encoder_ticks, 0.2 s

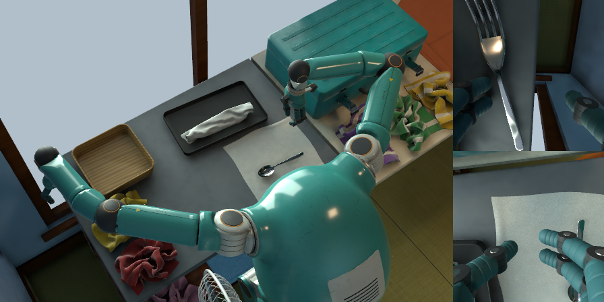R joints 105 83 -60 128 104 -94 -108, 405 -216 882, -3 0 -100, -100 2 3, 22, tips 0 -20 146, 12 19 147, -12 19 147. L joints 101 81 -81 49 -76 82 82, 584 566 798, 1 0 -100, -3 100 0, 77, tips 0 48 146, 12 -47 146, -12 -46 147. Torso joints 350. Base. Camera -403 595 2466, 43 -29 -85, -53 -85 2
3246,2989,1365,3503,3228,984,823,22,0,-20,146,12,19,147,-12,19,147,3197,2968,1126,2602,1182,2977,2981,77,0,48,146,12,-47,146,-12,-46,147,350,0,0,2048

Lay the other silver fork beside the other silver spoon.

3246,2989,1366,3503,3228,983,823,22,0,-20,146,12,19,147,-12,19,147,3196,2984,1125,2632,1184,2972,2996,78,0,48,146,12,-47,146,-12,-47,147,350,0,0,2048
